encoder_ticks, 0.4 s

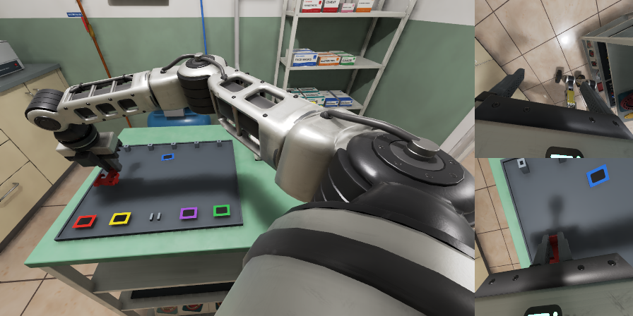R joints 94 23 -102 66 80 -83 95, 595 -188 928, 19 -23 -95, -76 -65 0, 15. L joints -30 124 33 98 118 -84 25, 421 358 1068, 0 0 -100, 0 -100 0, 110. Torso joints 401. Base. Head -55 40. Camera 89 -70 1284, 44 -63 -64, -82 -57 0
3112,2307,885,2804,2957,1109,3124,15,1704,3455,2424,3167,3393,1090,2331,110,401,0,0,2048,1423,2501

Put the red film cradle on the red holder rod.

3172,2507,878,3009,2960,1081,3118,0,1704,3455,2423,3167,3393,1090,2332,110,401,0,0,2048,1423,2501
